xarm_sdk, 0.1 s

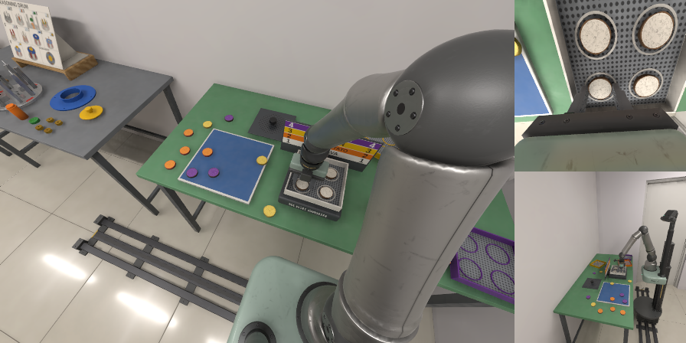R 397 155 83, 0 0 -100, 0 -100 0, 45. Base. Camera -1 175 687, 53 20 -83, 36 -93 0
arm.set_servo_cartesian([397.0, 155.0, 82.9, 180.0, 0.1, 0.2])
arm.set_gripper_position(349)
base.move(0.0, 0.0, 0.0)

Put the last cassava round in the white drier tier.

arm.set_servo_cartesian([397.0, 155.0, 83.0, 180.0, 0.1, 0.2])
arm.set_gripper_position(449)
base.move(0.0, -0.2, 0.0)
